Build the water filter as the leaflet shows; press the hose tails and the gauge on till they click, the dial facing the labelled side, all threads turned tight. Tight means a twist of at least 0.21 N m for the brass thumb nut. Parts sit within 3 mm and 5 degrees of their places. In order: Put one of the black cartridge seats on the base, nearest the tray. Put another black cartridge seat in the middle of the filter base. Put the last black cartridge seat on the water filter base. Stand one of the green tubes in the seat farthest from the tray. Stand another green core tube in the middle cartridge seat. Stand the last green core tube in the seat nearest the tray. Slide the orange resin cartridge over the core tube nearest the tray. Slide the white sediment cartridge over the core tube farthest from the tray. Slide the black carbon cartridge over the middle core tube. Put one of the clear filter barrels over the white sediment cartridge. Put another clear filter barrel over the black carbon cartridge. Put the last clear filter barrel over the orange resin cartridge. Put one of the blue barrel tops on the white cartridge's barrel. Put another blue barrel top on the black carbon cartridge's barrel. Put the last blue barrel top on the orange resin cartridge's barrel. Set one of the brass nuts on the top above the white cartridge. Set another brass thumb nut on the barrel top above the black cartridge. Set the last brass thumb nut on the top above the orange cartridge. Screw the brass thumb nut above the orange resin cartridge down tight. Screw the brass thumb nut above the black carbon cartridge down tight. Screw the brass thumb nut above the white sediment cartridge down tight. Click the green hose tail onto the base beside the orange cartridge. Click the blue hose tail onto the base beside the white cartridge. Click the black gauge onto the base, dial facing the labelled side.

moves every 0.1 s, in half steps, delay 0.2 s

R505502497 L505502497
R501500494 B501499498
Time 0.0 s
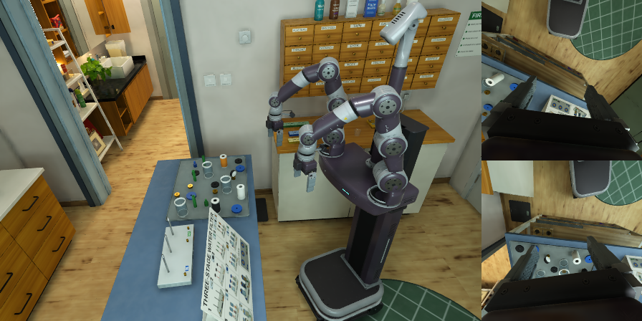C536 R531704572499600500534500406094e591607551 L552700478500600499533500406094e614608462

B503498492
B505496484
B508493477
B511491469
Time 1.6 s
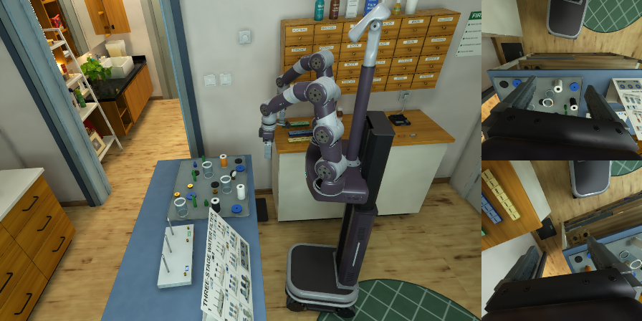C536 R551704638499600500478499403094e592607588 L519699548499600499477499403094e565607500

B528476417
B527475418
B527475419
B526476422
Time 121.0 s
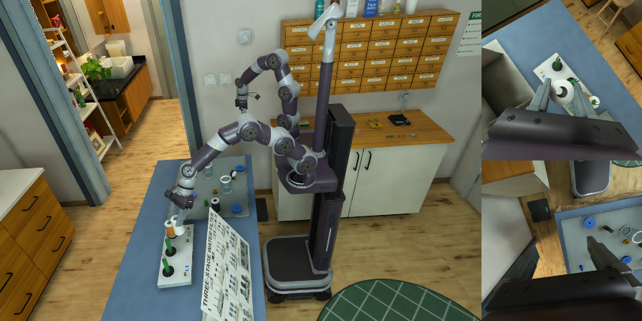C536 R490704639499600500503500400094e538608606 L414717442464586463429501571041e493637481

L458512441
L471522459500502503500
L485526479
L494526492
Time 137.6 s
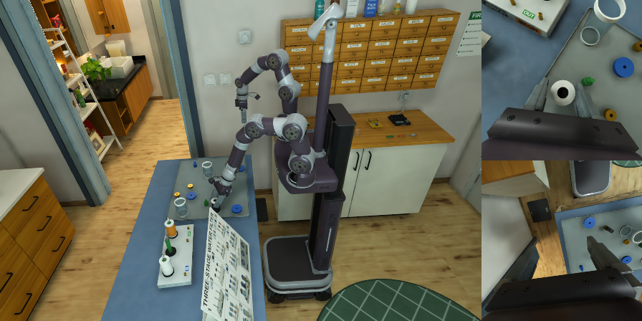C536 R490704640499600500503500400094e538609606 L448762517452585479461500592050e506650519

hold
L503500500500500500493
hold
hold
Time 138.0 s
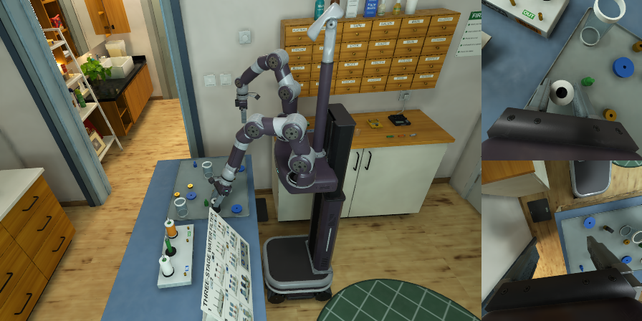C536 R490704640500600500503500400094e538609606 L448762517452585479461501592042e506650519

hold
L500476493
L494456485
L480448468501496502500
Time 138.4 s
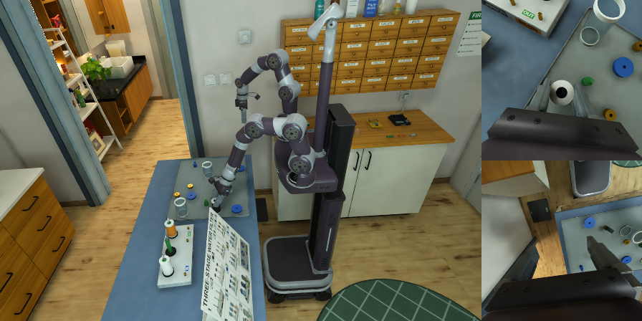C536 R490705640500600500503500400094e538609606 L448760517452585479461501592042e506649518

L467452447500492500500
L455452434500492500500
L448454424500490500500
L446454421500490500500
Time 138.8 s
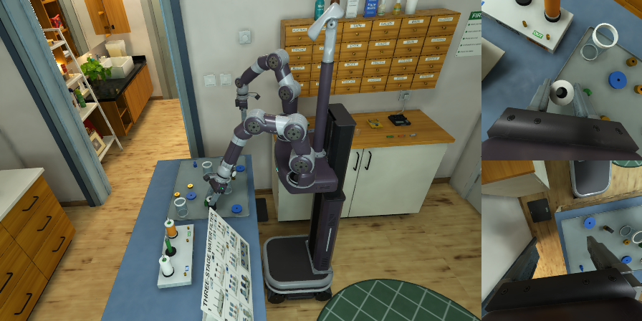C536 R490704640499600500503500400094e538609606 L441750507453585478458500591042e504641512

L446452421498490501500
L447452422498490501500
L449452421498490501500
L449452421498490501500
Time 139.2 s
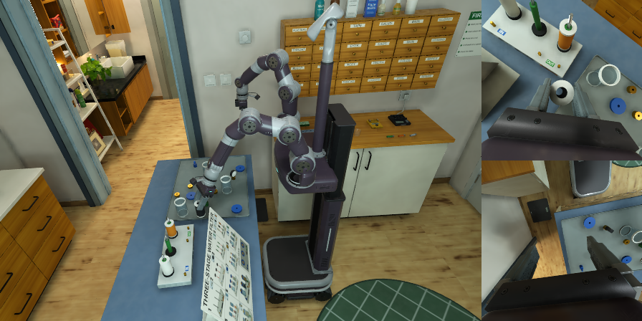C536 R490704640499600500503500400094e538609606 L428740491455586475451500587042e498636504

L447452422498490501500
L447452422498492501500
L447452422500492500500
L445450424501490502500
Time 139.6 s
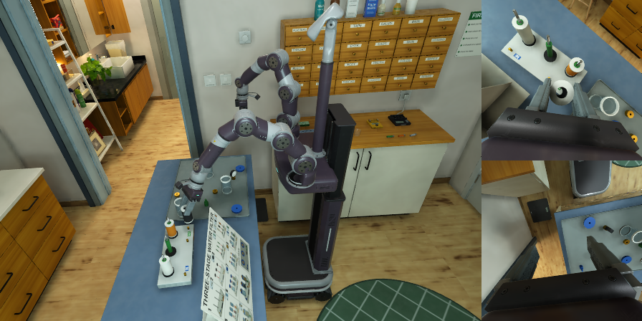C536 R490704640499600500503500400094e538609606 L417731474457585471445501584042e494634495

L446452425500490503500
L454458432498492501500
L461466442498494501500
L471484457498496501500
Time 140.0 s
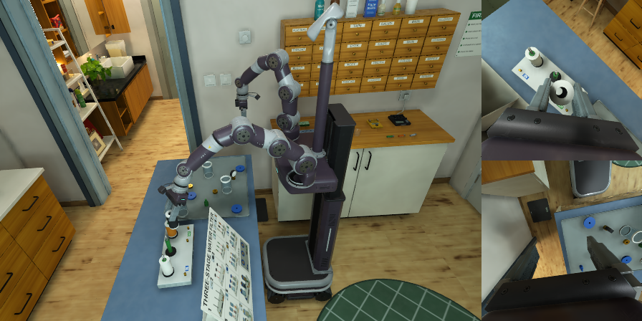C536 R490704639499600500503500400094e538609606 L404720456459586469439500579042e490639488

L479502471498496501500
L488516484
L498520494
L502514499
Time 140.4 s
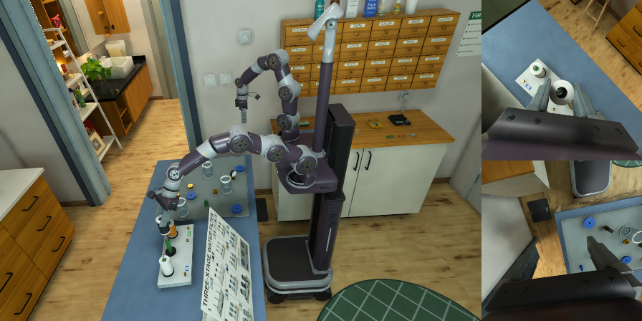C536 R490704639499600500503500400094e538609606 L400721450460586467437500578042e486645485

hold
hold
hold
hold
hold
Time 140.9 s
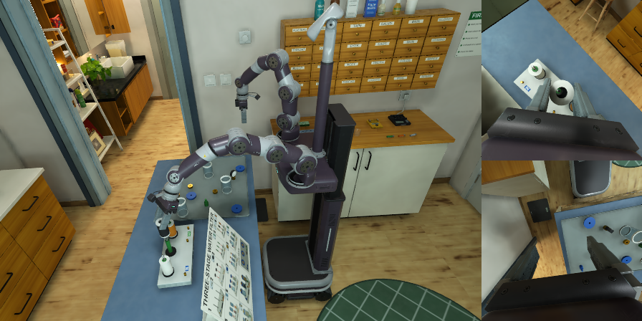C536 R490704639500600500503500400094e538609606 L400723450460585467437500578042e486646484

hold
L504498502
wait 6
L502504499
L500512497
L500524497
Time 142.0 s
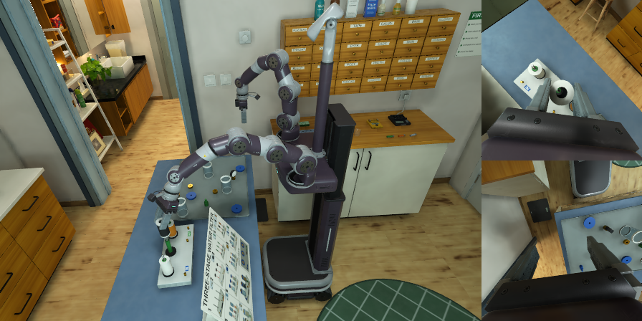C536 R490704639499600500503500400094e538609606 L400723450460585467437500578042e486647485

L500534497
L502532499
L503522500
hold
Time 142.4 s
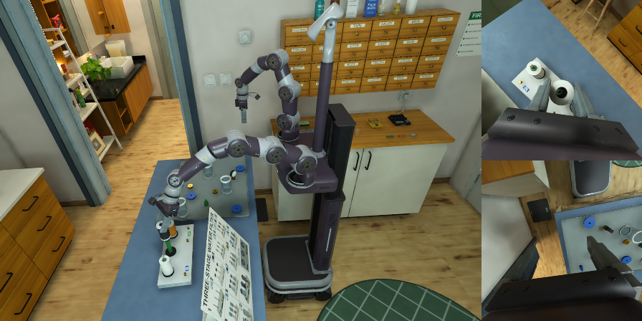C536 R490704639499600500503500400094e538609606 L400730450460586467437500578042e484650484

L503500500
L503498500
hold
hold
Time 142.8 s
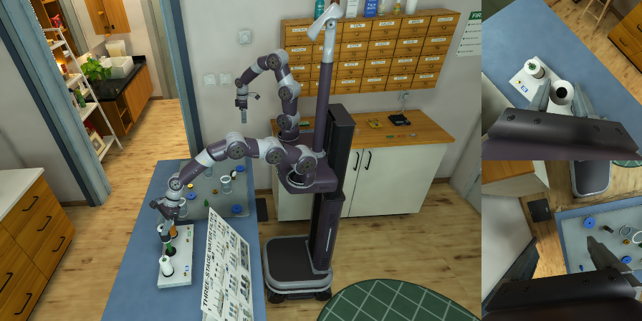C536 R490704639499600500503500400094e538609606 L400732450460585467437500578042e484651484

L503504500
L503508500
L503510500
L503510500
hold
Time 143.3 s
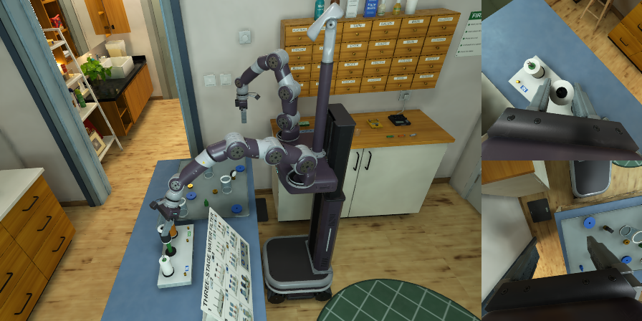C536 R490704639499600500503500400094e538609606 L400734450460585467437500578042e483652484

hold
L503506500
hold
hold
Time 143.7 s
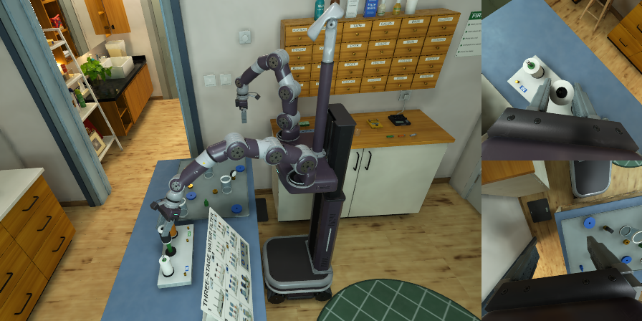C536 R490704640499600500503500400094e538609606 L400734450459585467437500578042e483652484

L502504499
L500502497
hold
L505502497
hold
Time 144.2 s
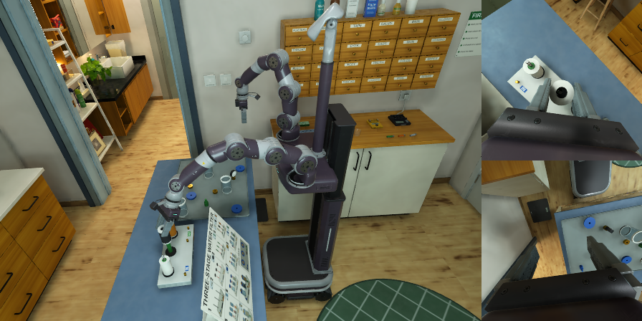C536 R490704640499600500503500400094e538609606 L399734450460585467437500578042e483652484

L508502501
L508502504
L503502505
L501502504
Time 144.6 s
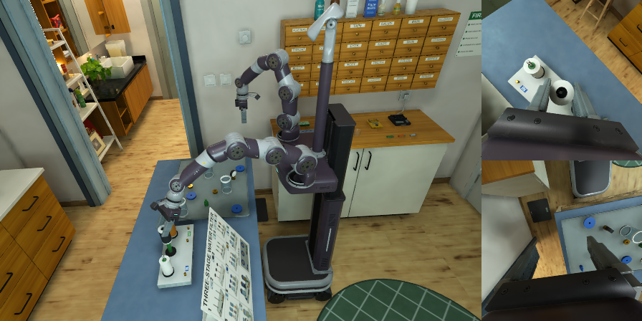C536 R490704640499600500503500400094e538609606 L400734450459585467437500578042e484651484

L500502503
L497502500
L497498495
L501496494
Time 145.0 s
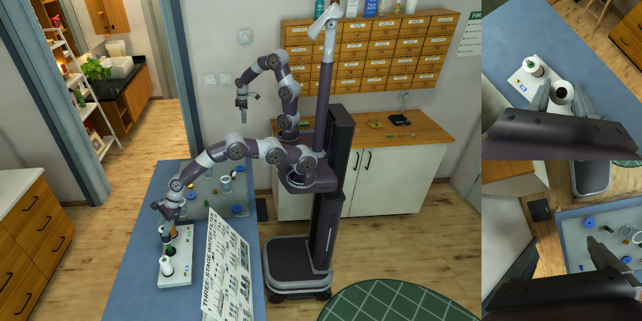C536 R490704639500600500503500400094e538609606 L399735450460585467437500578042e483652484

L505496497
hold
L506498501
L504500502
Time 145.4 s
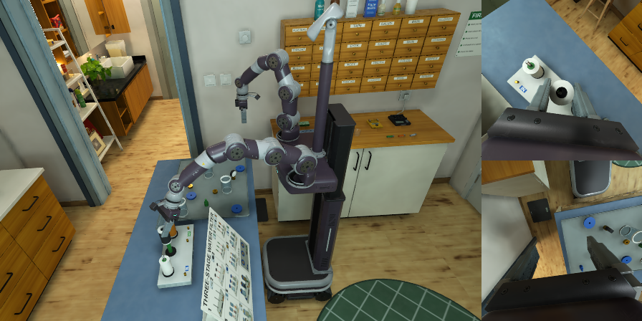C536 R490704639499600500503500400094e538609606 L400734450460585467437500578042e483652484

hold
L503500500
hold
L503498500
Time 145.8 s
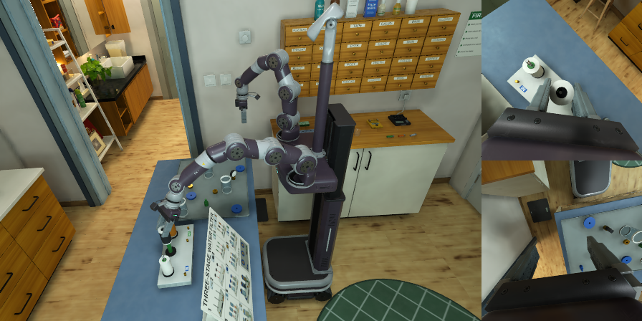C536 R490704639500600500503500400094e538609606 L400735450460585467437500578042e483652484

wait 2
L503516500
L503534500
L503544500
L501546502
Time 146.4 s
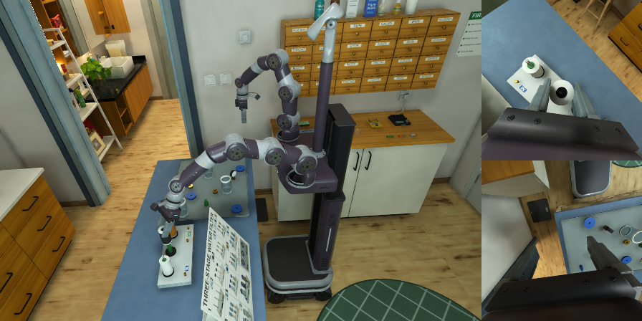C536 R490704639499600500503500400094e538609606 L400738450460585467437500578042e482654483

L501548502
L503546500
L503536500
L503526500
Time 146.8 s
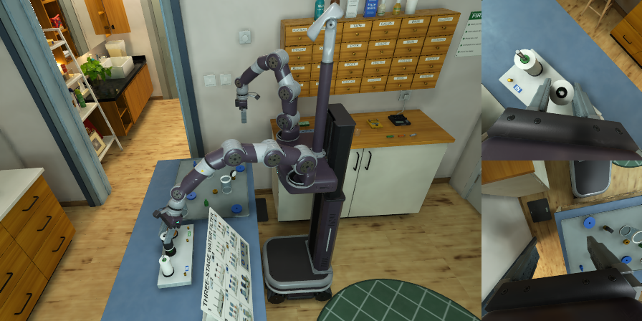C536 R490704639499600500503500400094e538609606 L400748450460585467437500578042e480661483

L503512500
hold
hold
L503498500500500500510
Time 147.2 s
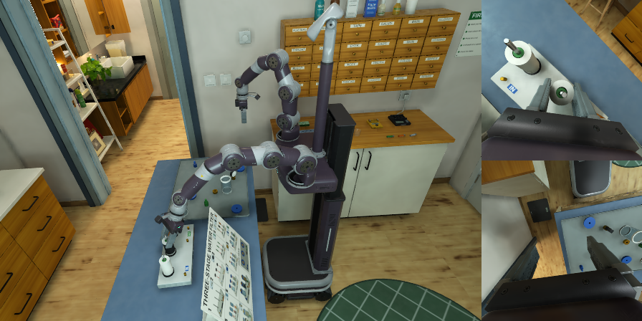C536 R490704639499600500503500400094e538609606 L400753450459585467437500578042e479664483

L502498499500500500508
hold
hold
L503482500
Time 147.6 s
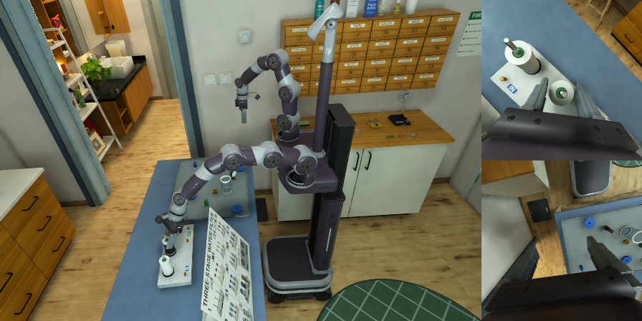C536 R490704639499600500503500400094e538609606 L400753450460585467437500578050e479664483

L503456500
L503436505
L505428511500502500500
L508438529500504500517
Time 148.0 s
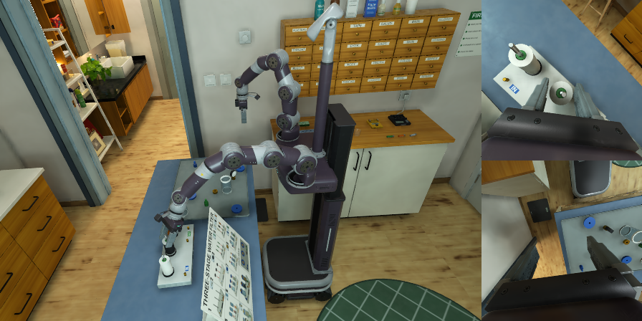C536 R490704639500600500503500400094e538609606 L400747450459585467437500578050e481658483

L513456550500506500500
L518474573500510500500
L520488594500514500500
L524496606502514499500
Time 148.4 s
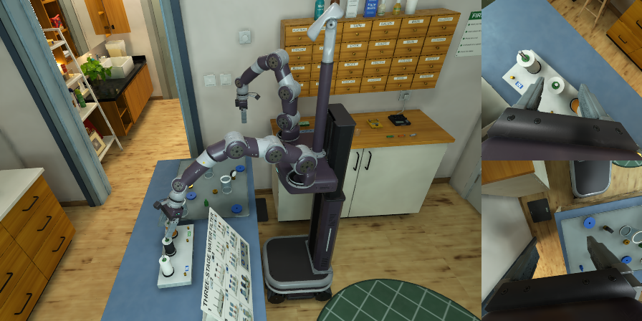C536 R490704639500600500503500400094e538609606 L402736458458585468440500580067e484648489

L526498609502514499500
L526498609500516500500
L527500606500516500500
L526500609502516499500
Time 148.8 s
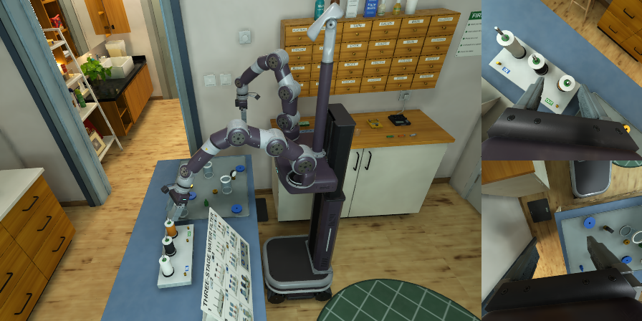C536 R490704640500600500503500400094e538609606 L406735480454585473449500586067e488641500

L526498609502518499500
L526498609502518499500
L526498609502518499500
L526500609502518499500
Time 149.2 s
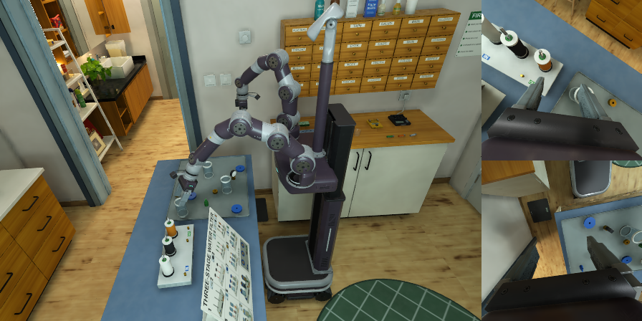C536 R490704640500600500503500400094e538609606 L412734507451585480462500592067e491638511

L526500609500518500500
L526498609500520500500
L526496609502520499500
L527498606502518499500
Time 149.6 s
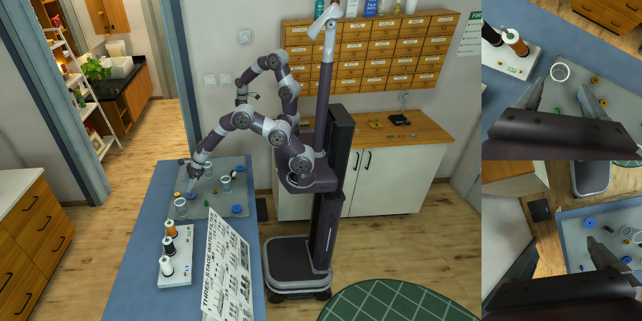C536 R490704640500600500503500400094e538609606 L416734527449585485473501596067e495637522

L527498606502518499500
L525496607502518499500
L525498607502518499500
L527498606501518502500
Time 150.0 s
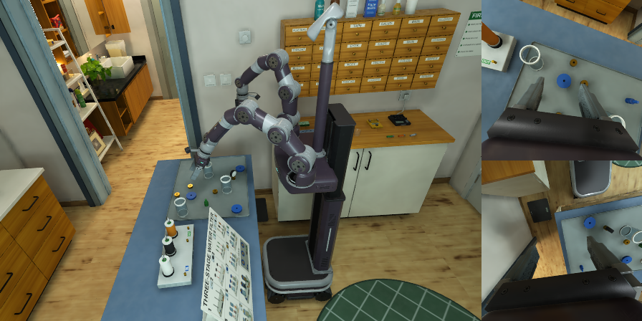C536 R490705640500600500503500400094e538609606 L421734551448585492486500599067e498639532

L527496606501516502500
L526496605502516499500
L525496600502516499500
L523502587502516499500
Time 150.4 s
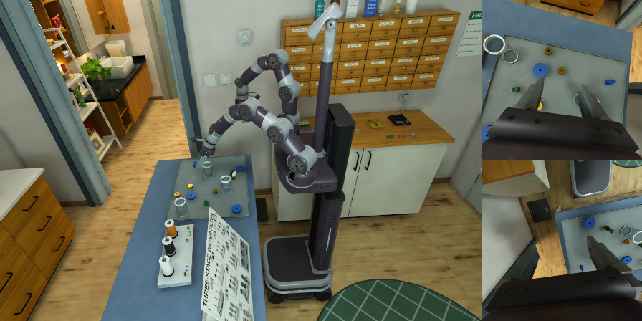C536 R490704640499600500503500400094e538609606 L427733577448585499499501600067e502642543

L518512566501512502500
L513530542501508502500
L506548523
L503554508
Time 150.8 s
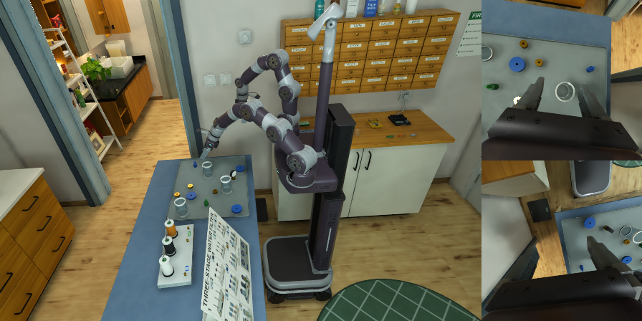C536 R490705640499600500503500400094e538609606 L430735592448585503508501600067e503649550

L501544502
L502528499
hold
hold
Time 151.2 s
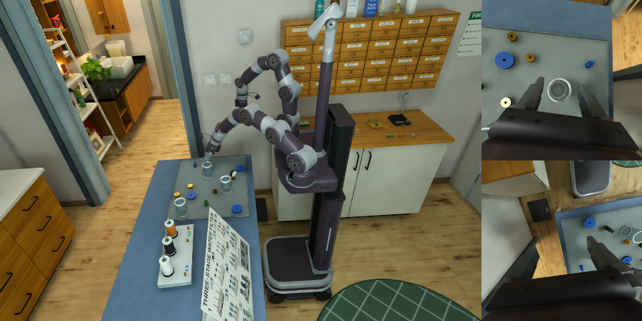C536 R490705640499600500503500400094e538609606 L431746594448585504509500600067e501655552

hold
L502498496
hold
hold
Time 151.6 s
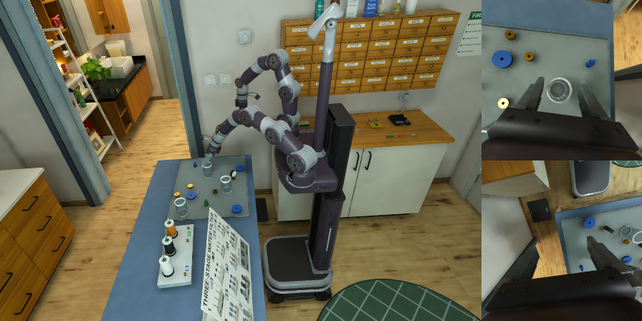C536 R490704640499600500503500400094e538609606 L431747594448585504509500600067e501655552

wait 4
L502498496
hold
hold
hold
L500512497
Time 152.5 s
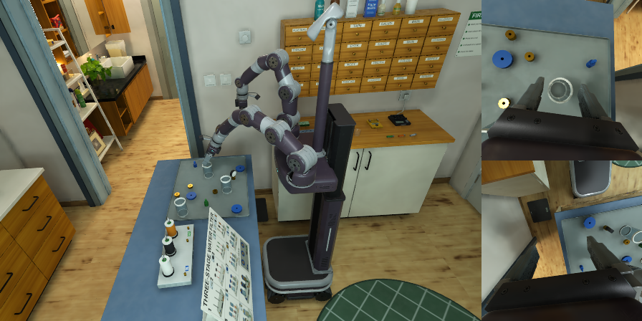C536 R490705640499600500503500400094e538609606 L431747594448585504509500600067e501655552

L499528498
L499538498
L500540497
L503534498
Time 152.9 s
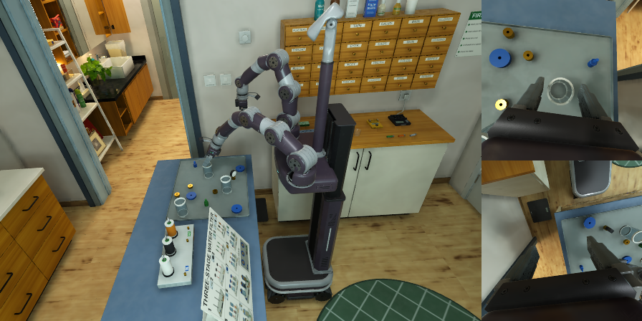C536 R490705640499600500503500400094e538609606 L430752594448585504509500600067e500659553

L503522498
L503510498
hold
L502498499
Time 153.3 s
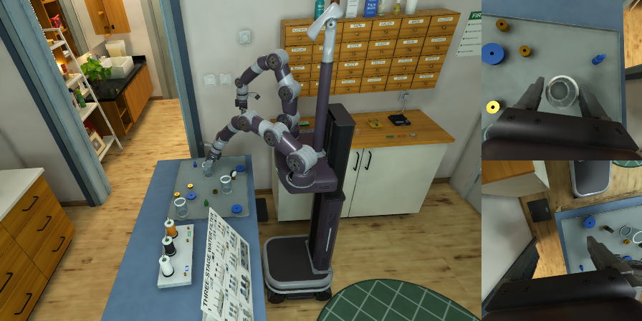C536 R490705640499600500503500400094e538609606 L430758593448585504509500600067e499663554

L502498499500500500494
hold
L502498499500500500494
hold
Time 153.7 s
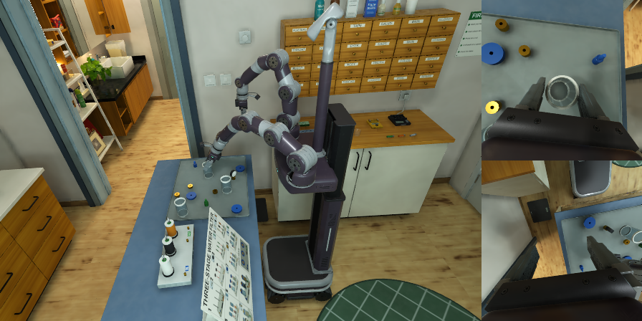C536 R490705640499600500503500400094e538609606 L430758593448585504509500600061e499663554

L503498498500500500494
hold
hold
hold
L497486468500496500500
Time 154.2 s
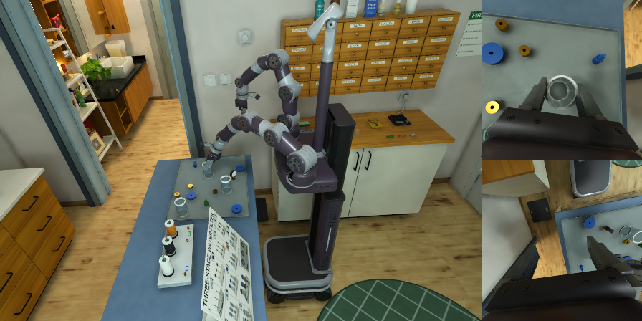C536 R490705640500600500503500400094e538609606 L430758594448585504509500600056e499663554

L490474438500492500500
L488464415500488500500
L486458402500484500500
L484456396500484500500
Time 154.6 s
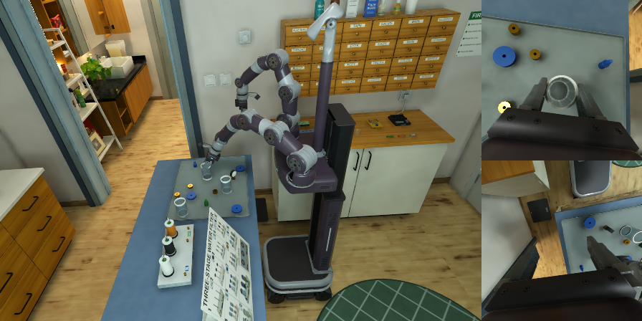C536 R490705640500600500503500400094e538609606 L428754583448585502504500600056e498657548

L483456394500484500500
L484458396499484498500
L486456394497482500500
L486456394498482501500
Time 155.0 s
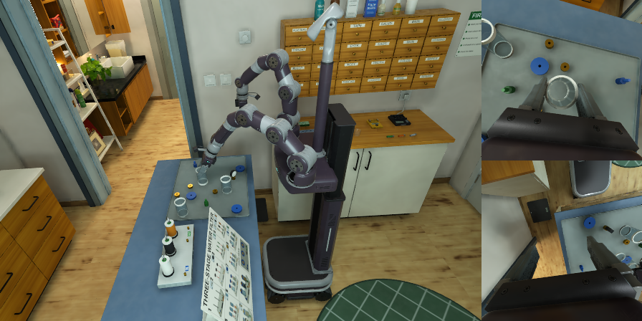C536 R490705640500600500503500400094e538609606 L425744561448585497492499600056e497646537

L485456393500484500500
L483456394499484498500
L484456396497484500500
L484456396498482501500
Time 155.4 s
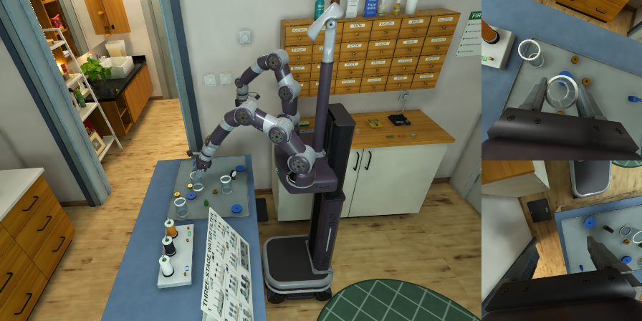C536 R490704640499600500503500400094e538609606 L421736539449585490480500598056e497637525

L484458396500482500500
L486456397500484500500
L486456397498484501500
L487456396498484501500
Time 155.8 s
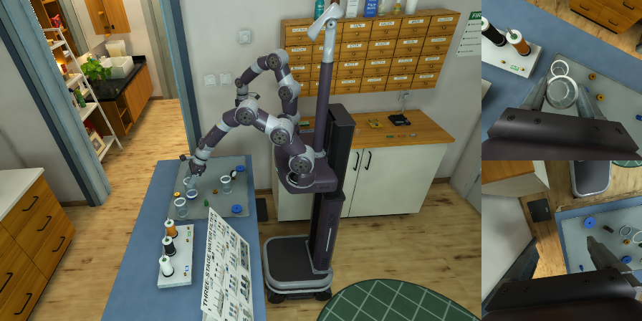C536 R490705640499600500503500400094e538609606 L417727517450585484469499595056e498631514

L486456397500484500500
L484458396500484500500
L484464396497484500500
L483470394498484501500
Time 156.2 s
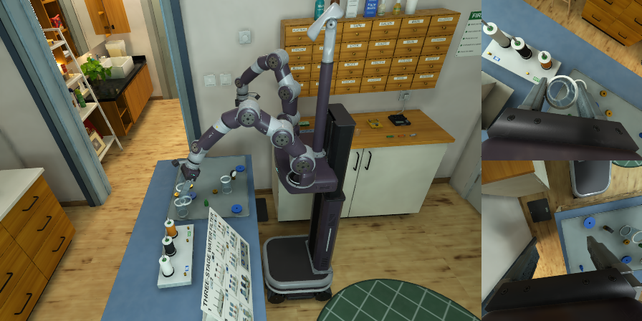C536 R490704640499600500503500400094e538609606 L414718495453585478458499591056e499628504

L485478393500484500500
L484486391498486501500
L484492391498486501500
L484496391498486501500
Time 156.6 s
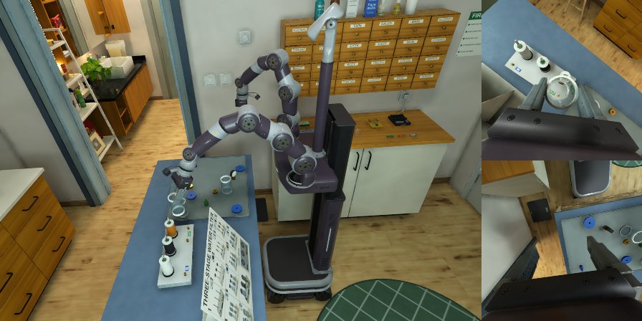C536 R490704640499600500503500400094e538609606 L410713471456585473448500585056e497630494

L484496391498486501500
L484498391498486501500
L485498393498488501500
L486498397498488501500
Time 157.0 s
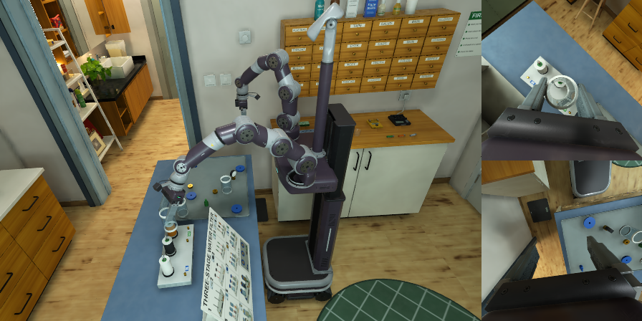C536 R490704639499600500503500400094e538609606 L406713448459586469439500579056e492637484

L486500409498488501500
L489510429498490501500
L493522453
L497526475498496501500
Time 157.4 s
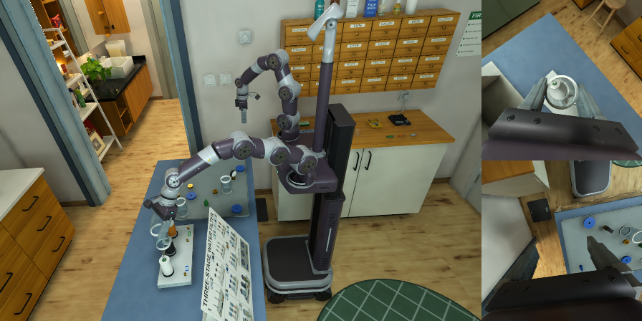C536 R490704639499600500503500400094e538609606 L403714428462586466433500574056e488648474

L499524491
L500514500498500501500
hold
hold
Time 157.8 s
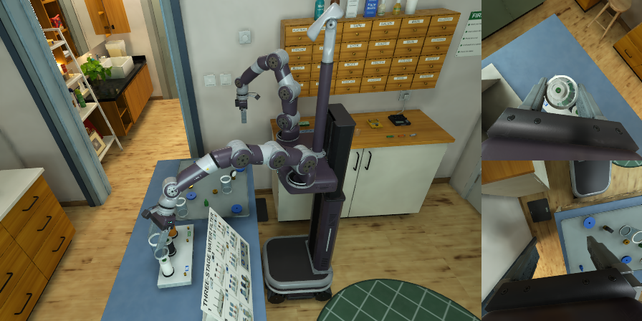C536 R490704639499600500503500400094e538609606 L402720425462585464432500573056e486653472

L504498502
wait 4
L502498503
hold
hold
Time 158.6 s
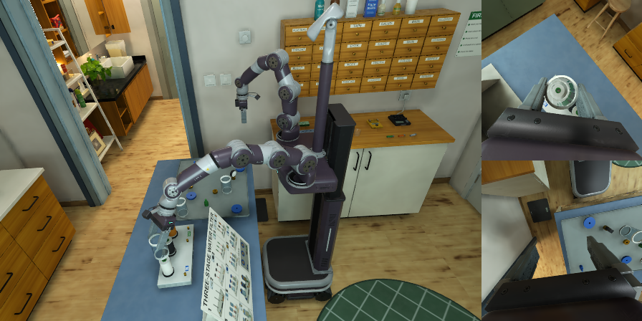C536 R490704639500600500503500400094e538609606 L402720425462585464432500573056e487653472

hold
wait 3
L502520503
L502542503
L503554500
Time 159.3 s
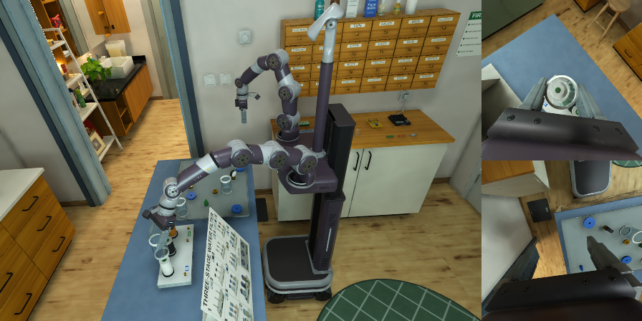C536 R490704639499600500503500400094e538609606 L402721425462585464432500573056e486653472

L502552499
L503554500
L501554502
L501554502
